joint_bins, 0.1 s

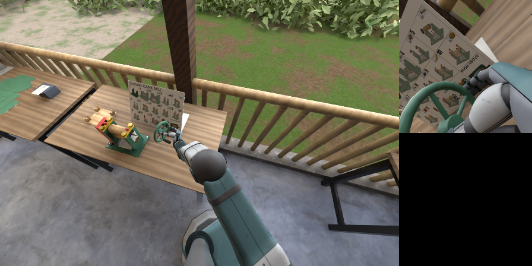R joints -90 68 83 -39 117, 34 759 906, -54 84 -5, 71 42 -56, 79, tips 15 -3 125, 21 91 125, 4 92 125. Torso joints 690. Base. Head 60 57. Camera -24 234 1628, 27 47 -84, 86 -50 0

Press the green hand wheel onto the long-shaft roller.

128 128 128 128 128 172 128 128 128 128 128 128 128 128 128 128 138 128 133 128 128
